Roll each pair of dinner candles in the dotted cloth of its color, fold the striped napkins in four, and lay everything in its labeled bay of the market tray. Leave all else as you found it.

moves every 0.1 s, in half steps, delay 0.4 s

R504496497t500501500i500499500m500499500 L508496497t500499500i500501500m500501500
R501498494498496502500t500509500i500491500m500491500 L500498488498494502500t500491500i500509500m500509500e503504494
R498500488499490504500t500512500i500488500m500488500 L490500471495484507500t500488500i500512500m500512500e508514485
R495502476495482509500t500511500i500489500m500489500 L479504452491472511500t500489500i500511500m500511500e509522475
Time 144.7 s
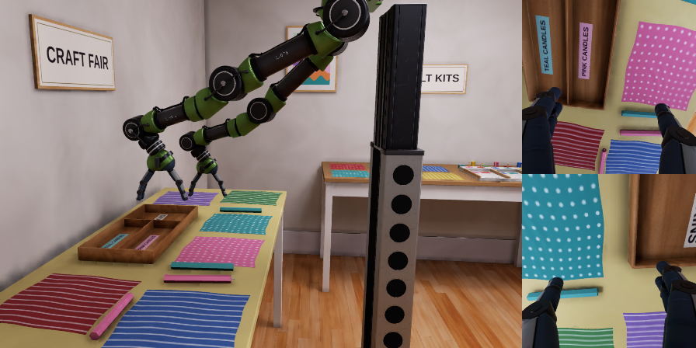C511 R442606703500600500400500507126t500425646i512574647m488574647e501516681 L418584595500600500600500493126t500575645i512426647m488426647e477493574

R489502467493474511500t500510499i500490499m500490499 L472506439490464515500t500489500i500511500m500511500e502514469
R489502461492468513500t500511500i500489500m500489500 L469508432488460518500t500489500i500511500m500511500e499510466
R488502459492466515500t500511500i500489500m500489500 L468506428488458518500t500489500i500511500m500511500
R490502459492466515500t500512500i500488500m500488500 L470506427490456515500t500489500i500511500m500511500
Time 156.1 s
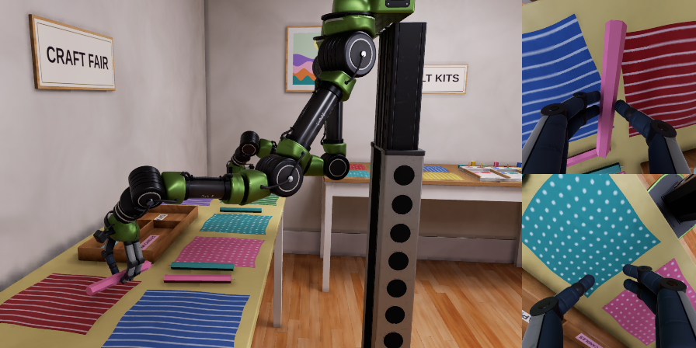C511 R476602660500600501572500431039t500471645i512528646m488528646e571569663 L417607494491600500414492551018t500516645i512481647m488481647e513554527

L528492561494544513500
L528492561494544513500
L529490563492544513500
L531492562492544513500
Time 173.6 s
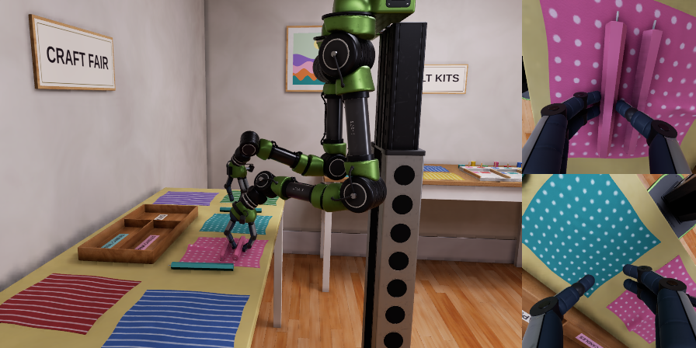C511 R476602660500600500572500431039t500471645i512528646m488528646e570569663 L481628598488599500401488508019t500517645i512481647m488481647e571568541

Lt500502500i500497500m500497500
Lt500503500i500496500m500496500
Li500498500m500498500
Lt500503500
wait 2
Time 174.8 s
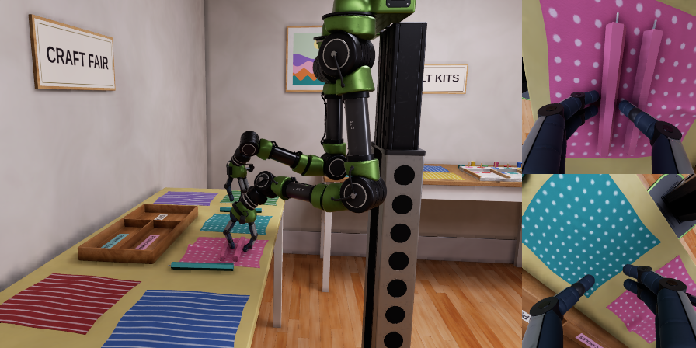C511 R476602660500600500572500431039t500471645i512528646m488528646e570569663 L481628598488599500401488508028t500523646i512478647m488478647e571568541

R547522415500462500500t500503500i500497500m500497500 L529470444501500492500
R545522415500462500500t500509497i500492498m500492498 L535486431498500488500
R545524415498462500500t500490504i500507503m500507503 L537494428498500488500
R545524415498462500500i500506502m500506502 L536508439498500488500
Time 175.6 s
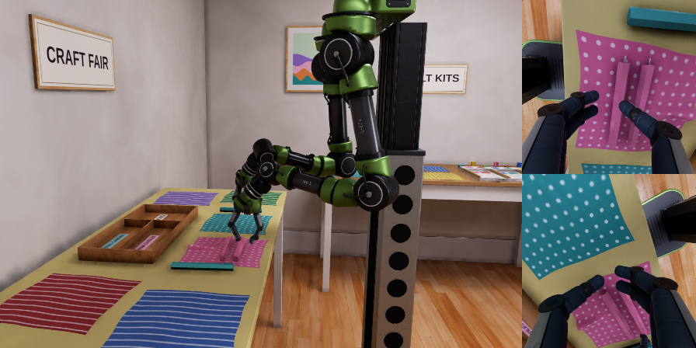C511 R487608638500600501592501460015t500485642i512517645m488517645e579568669 L488617586494600500401494508028t500523646i512478647m488478647e580566537

R520544437498482498500
R514532454498488500500
R510522470500492500500
R506512485
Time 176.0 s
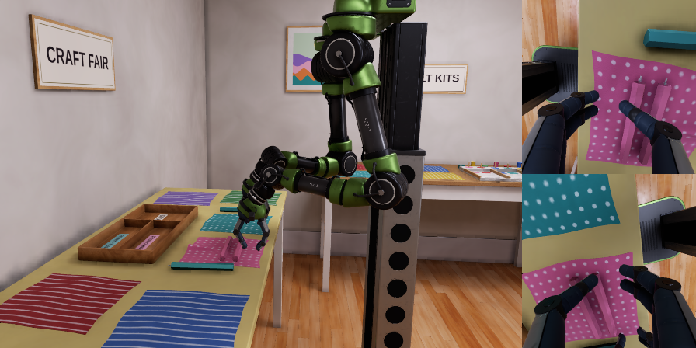C511 R494615622500600500598500480030t500476645i512523647m488523647e578568673 L493621580500600500400500508028t500523646i512478647m488478647e586564536

R503504494
hold
L500500500
hold
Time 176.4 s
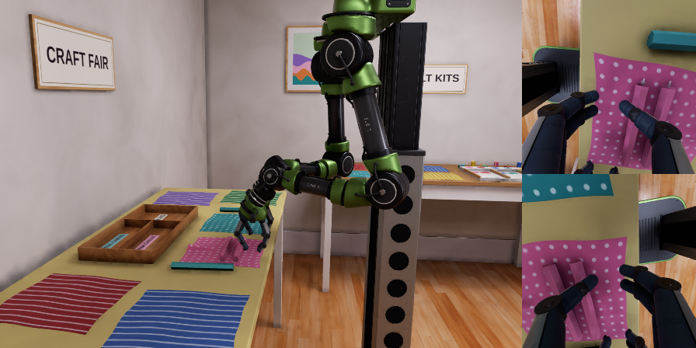C511 R497621614500600500599500487030t500476645i512523647m488523647e576568672 L493621579500600500400500508028t500523646i512478647m488478647e586564536

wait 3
R500500500
hold
hold
R500508500 L500508500
R500516500 L500518500
R500526500 L500526500
R500530500 L498530500
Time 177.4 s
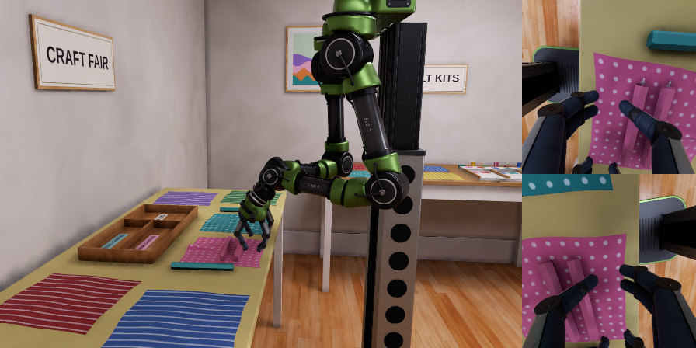C511 R497621613500600500599500488030t500476645i512523647m488523647e575568672 L493621579500600500400500508028t500523646i512478647m488478647e586564536

R500530500 L498530500
R502528500 L498528500
R502520500 L500520502
R502514500 L500514500
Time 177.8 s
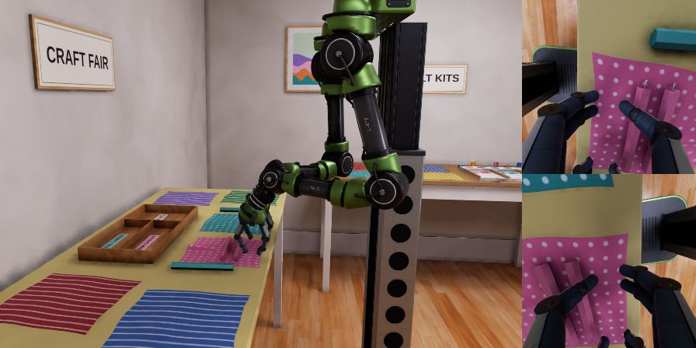C511 R496625613500600500599500488030t500476645i512523647m488523647e575568672 L493625580500600500400500508028t500523646i512478647m488478647e586564536

hold
L502508500t500501500
hold
hold
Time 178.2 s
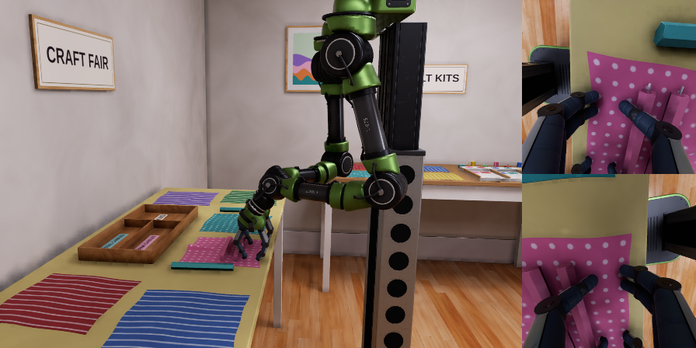C511 R496629613500600500599500488030t500476645i512523647m488523647e575568672 L492629580499600500400500508028t500522646i512478647m488478647e585564537

R500504500t500505500i500495500m500495500 L502506500t500495500i500505500m500505500
L502504500
hold
Rt500505500i500495500m500495500 Lt500495500i500504500m500504500
Rt500505500i500496500m500496500 L502504500t500495500i500504500m500504500
Ri500496500m500496500 Lt500495500i500504500m500504500
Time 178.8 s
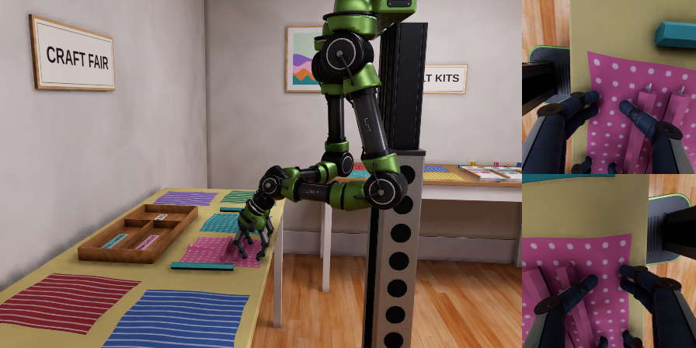C511 R496629613500600500599500488026t500477645i512521646m488521646e575568672 L492629580499600500400499508024t500521645i512480646m488480646e585564537

Rt500505500i500496500m500496500 Lt500495500i500504500m500504500
Rt500504500i500496500m500496500 L502504500500500498500t500495500i500504500m500504500
Rt500504500i500496500m500496500 Lt500495500i500504500m500504500
Rt500504500i500496500m500496500 Lt500495500i500504500m500504500
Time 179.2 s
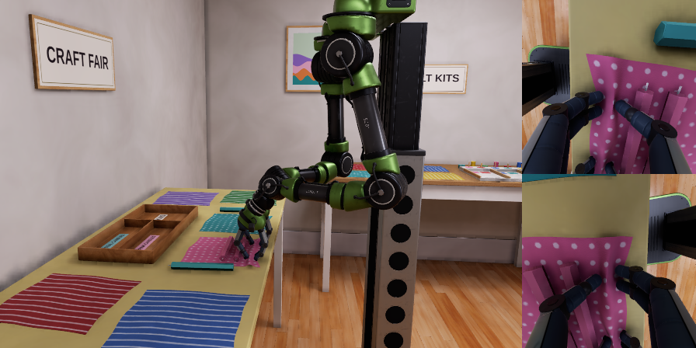C511 R496629613500600500599500488017t500482645i512516646m488516646e575568672 L492629580499600500400499508015t500516645i512484646m488484646e585564537

Rt500504500i500496500m500496500 Lt500496500i500504500m500504500
Rt500504500i500496500m500496500 Lt500496500i500504500m500504500
Rt500504500i500496500m500496500 Lt500496500i500504500m500504500
Rt500504500i500496500m500496500 Lt500496500i500504500m500504500
